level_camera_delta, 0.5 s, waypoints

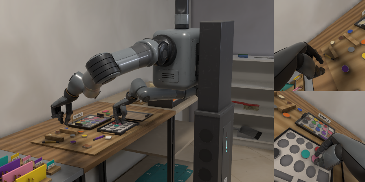R -100 573 1886, -4 100 -8, -84 1 54, 1, tips 15 33 124, 24 54 125, 6 45 63, -14 42 57. L -336 480 1581, -1 100 0, 90 1 -43, 3, tips 17 -32 124, 25 -60 125, 6 -44 75, -13 -40 67. Base. Camera 611, 0 21 98, 100 1 0

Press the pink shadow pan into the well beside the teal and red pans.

R501501499501500498499t503514496i499488495m500500500r500499501 L499501502500499499499t500500500i500501500m500500500r500500500 B500500500
